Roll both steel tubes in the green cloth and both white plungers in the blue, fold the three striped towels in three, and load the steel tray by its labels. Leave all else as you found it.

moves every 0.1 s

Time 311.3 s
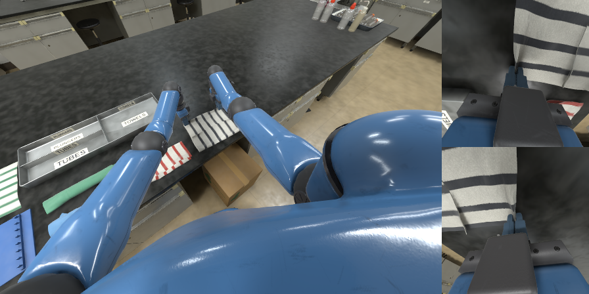C559 R499665422508600503443503582003e519594345 L450665391506600502553498415003e446596310 E479559

R498503503 L498503503
L499502502
R499502501
hold
R500503501
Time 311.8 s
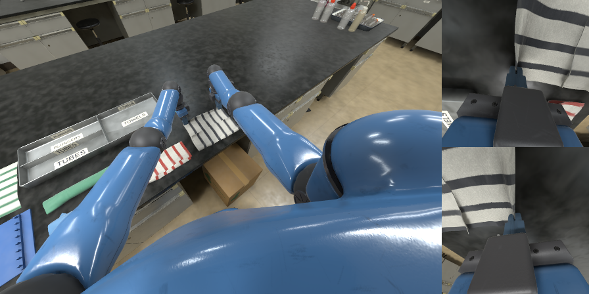C559 R498665422508600503443503582003e518590347 L449665391506600502553498415003e445593311 E479559

L500503500
hold
R500502500 L500502500
hold
hold
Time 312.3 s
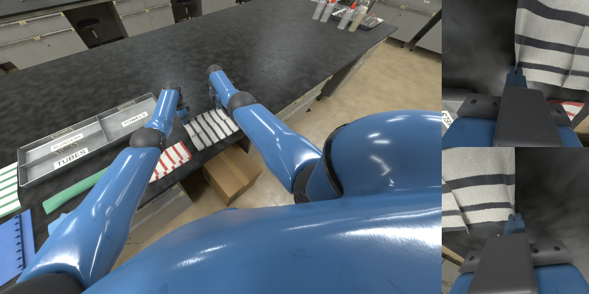C559 R498665422508600503443503582003e518590347 L449665391506600502553498415003e445593311 E479559

R500499500501501500500 L500499500501500500500
R500495499502502501500 L500495500
R501490496502503501500 L501490499502500500500
R502486495502503501500 L503486497502500501500
R502486494503503502500 L503486495502500501500
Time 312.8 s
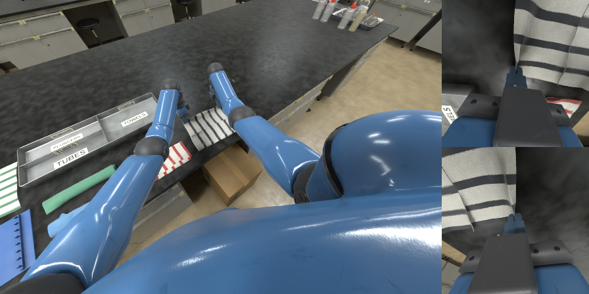C559 R499660421507600506446499584003e520601342 L450660390506600505552501415003e446601308 E479559

R503485493503502502500 L503485495503500502500
R505485491503501503500 L505484493504500503500
R507483488504500504500 L507483490505500504500
R510482485506500505500 L509482485505500504500
R511481482506500506500 L511481481506500505500
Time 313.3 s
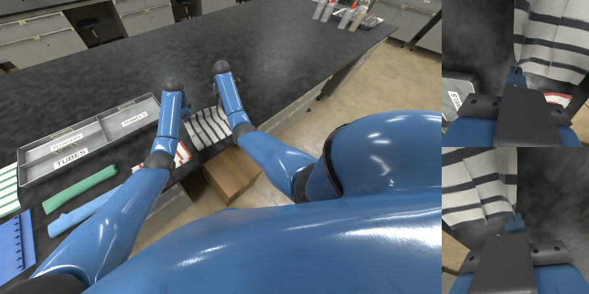C559 R502651414499599515448487584003e524616334 L454651384499599514552512416003e449613300 E479559

R512484481506500506500 L512484480507500505500
R512489480506499505500 L513490480506500505500
R512496480505500504500 L512496480505500505500
R512500481504500504500 L512500481504500504500
R512503481504500503500 L512503481504500504500
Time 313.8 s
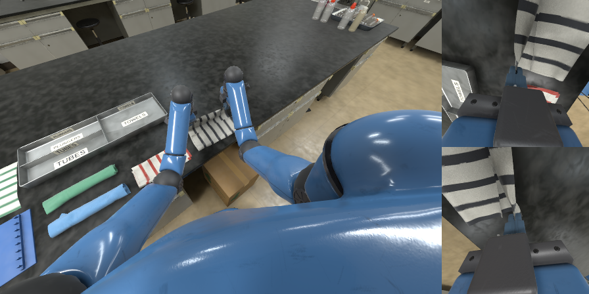C559 R509647403491596525449474582003e531629323 L460648374491597524551525418003e454625289 E479559

R512504481504500503500 L512504480504500504500
R511505481504500502500 L512505481503500503500
R511506483503500501500 L510506483502499502500
R510508485 L509508485
R509510487499500500500 L509510487499500500500
